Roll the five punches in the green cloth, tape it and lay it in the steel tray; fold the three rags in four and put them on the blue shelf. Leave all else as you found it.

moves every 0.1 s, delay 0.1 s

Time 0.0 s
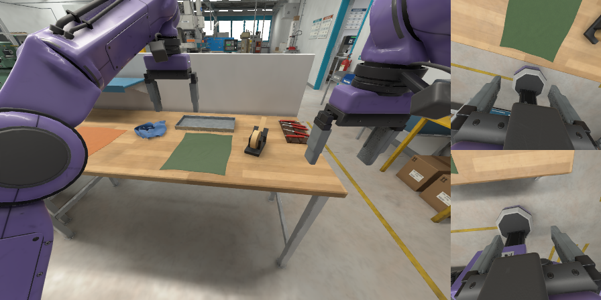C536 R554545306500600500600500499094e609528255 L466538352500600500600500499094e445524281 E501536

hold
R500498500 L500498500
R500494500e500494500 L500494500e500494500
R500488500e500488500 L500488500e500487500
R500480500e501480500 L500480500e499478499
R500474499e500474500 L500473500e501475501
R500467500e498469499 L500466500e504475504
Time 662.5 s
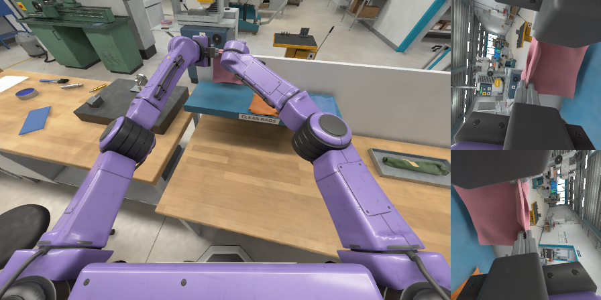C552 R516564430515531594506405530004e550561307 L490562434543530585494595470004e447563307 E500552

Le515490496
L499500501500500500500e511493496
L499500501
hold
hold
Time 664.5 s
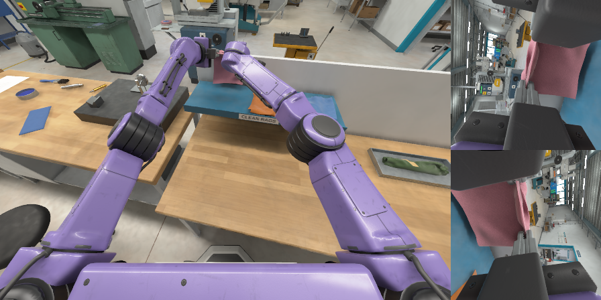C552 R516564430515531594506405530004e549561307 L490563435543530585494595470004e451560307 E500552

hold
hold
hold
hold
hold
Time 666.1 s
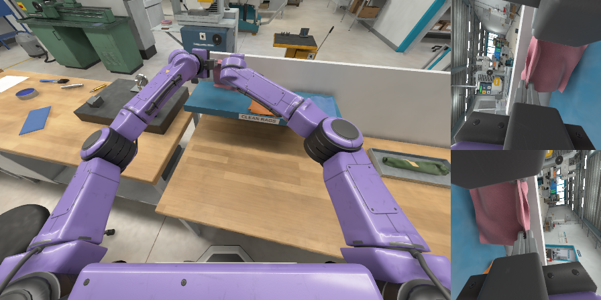C552 R514571419515531594506405530004e564566309 L488571425543530585494595470004e424574307 E500552

R495516474 L494518473e467518490
R495518475 L495519475e472518490
R495519475 L495519475e474519489
R495520475 L494519475e476518489
R495520476499501500500 L494520475e476516488
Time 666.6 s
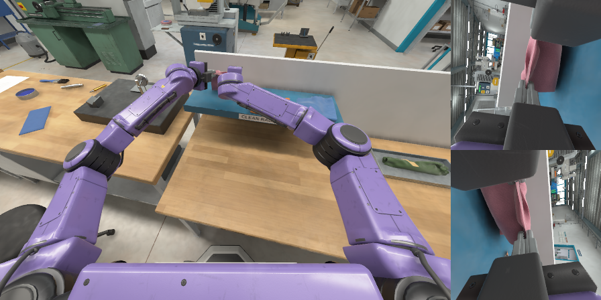C552 R511578409515531594506405530004e571570308 L486578415543530585494595470004e413581303 E500552

R495520477 L494521476499500500500e479514489
R495521477498501500500 L495522477e481514489
R495521478498500500500 L495522478498500501500e483513489
R495522478497500501500 L495522478497500501500e484512489
R496523477497500501500 L495522477497500501500e484510489
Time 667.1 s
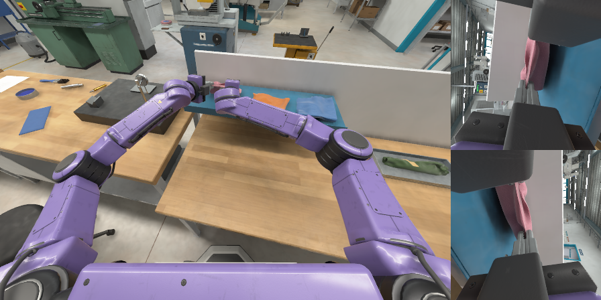C552 R509586401515533593507406532004e574574308 L484586406543531585493595468004e405587299 E500552

R496522477496500501500 L495522478496500501500e485510489
R496519480 L495518481496500501500
R497514485497500501500 L496514485
R498508491 L498509490
R500504495498501500500
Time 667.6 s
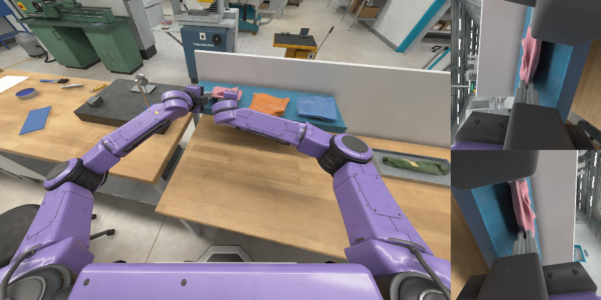C552 R508593394514537592508407536004e576578307 L482592399542536583492593464004e401589295 E500552

L500502498499500500500
hold
R500500500500500500500
hold
hold
R500500500500500500514
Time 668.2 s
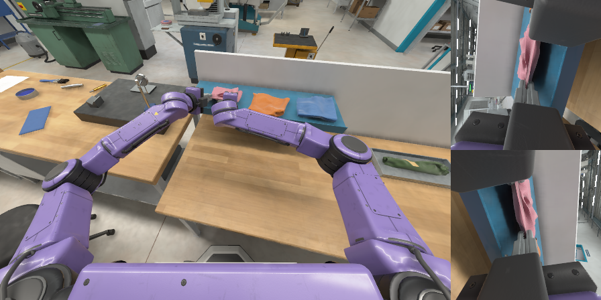C552 R508593393515538591508407537004e576578307 L482593399542536583492593463004e400589295 E500552

hold
R500499500
hold
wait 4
R499496492
R497493483
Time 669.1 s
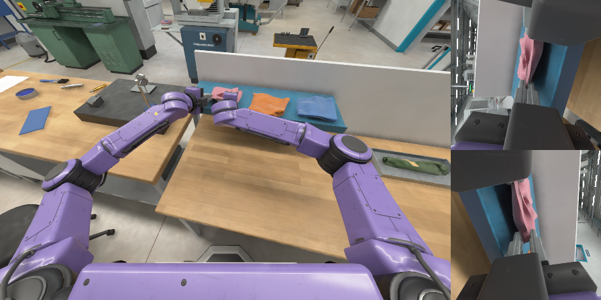C552 R508593393515538591508407537018e576578307 L482593399542536583492593463004e400589295 E500552

R496488471e505501499
R497485463e508503498
R506484461499501500500e515503496
R517486463498501500500e522502494
R530489468497502500500e530501491
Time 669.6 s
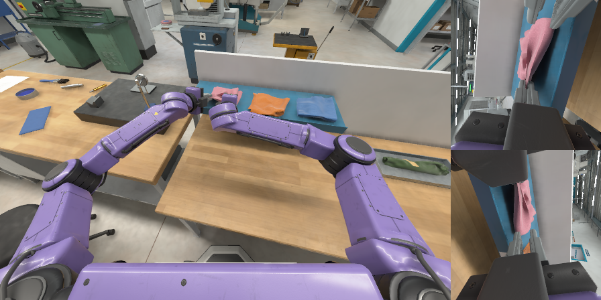C552 R508589381514538591508408537018e580578306 L482593399542536583492593463004e400589295 E500552

R538492473496502500500e536500488
R544494476496502500500e539501485
R546495477495502500500e538501483
R546495477495503500500
R545495478495503500500
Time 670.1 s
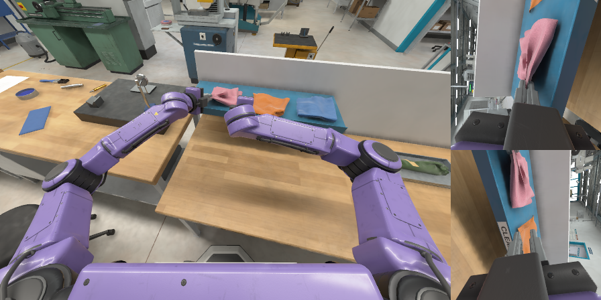C552 R523586371516543589509410542018e595579300 L482593399542536583492593463004e400589295 E500552

R539495482
R530496486497502499500
R519498491
hold
hold
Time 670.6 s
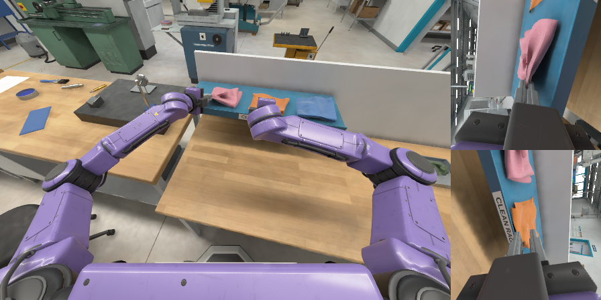C552 R535584365518546587510411545018e604577295 L482593399542536583492593463004e400589295 E500552

R501500499499500500500
hold
hold
L500500499500500500514
hold
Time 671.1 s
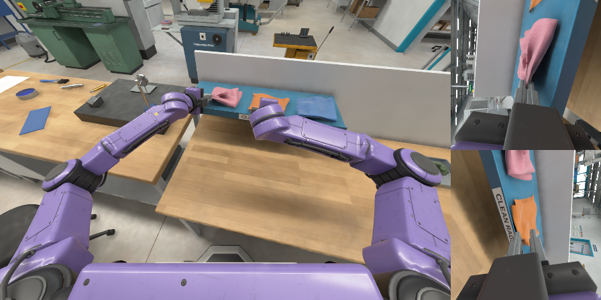C552 R536584365518547586510412546018e604577295 L482593399542536583492593463006e400589295 E500552

L499500500
hold
L500499500
hold
hold
R500500500
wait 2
L496496493
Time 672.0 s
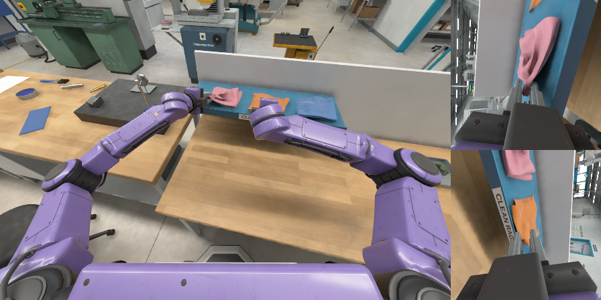C552 R536584365518547586510412546018e604577295 L482593399542536583492593463018e400589295 E500552

L493492486
L487486478
L485481474499500501500e480494487
L486478480494498503500
L490478491488496506500
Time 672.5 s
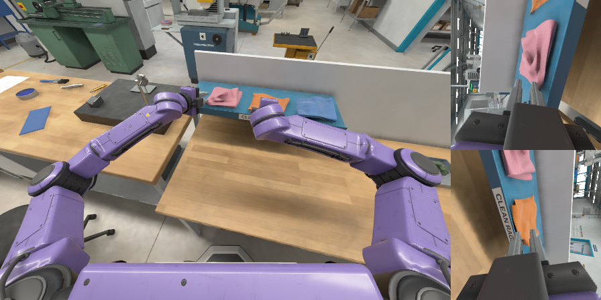C552 R536584365518547586510412546018e605577295 L477587391541539582491592461018e395587292 E500552

L495477502483494507500
L498476508481494509500
L499475511480493509500
L499474511480494509500
L499477509483494508500
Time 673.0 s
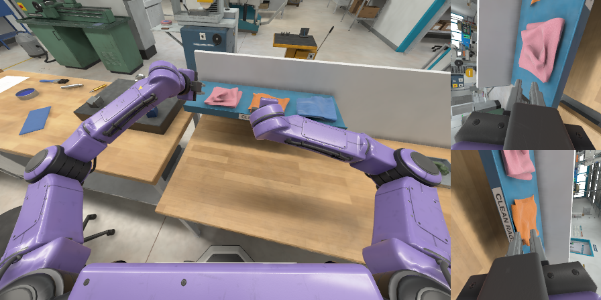C552 R536584365518547586510412546018e604577295 L476579394530561574487579440018e403574299 E500552

L499481506487496506500e528477514
L500489504492497504500
L500494502
hold
hold
